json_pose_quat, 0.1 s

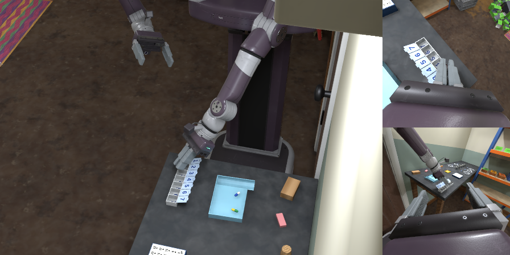R 290 -283 219, 83 54 -14, 55 -75 37, 94. L 575 -126 61, 47 -50 -73, -73 -68 -1, 7. Camera 1683 240 1379, -68 -20 -71, -26 97 -2
{"right": {"position": [0.290, -0.283, 0.219], "rotation": [0.063, -0.670, -0.350, -0.651], "gripper": 0.094}, "left": {"position": [0.575, -0.126, 0.061], "rotation": [0.145, 0.851, -0.373, 0.339], "gripper": 0.007}}

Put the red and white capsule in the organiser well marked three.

{"right": {"rotation": [0.063, -0.670, -0.351, -0.651]}, "left": {"rotation": [0.145, 0.851, -0.373, 0.340]}}
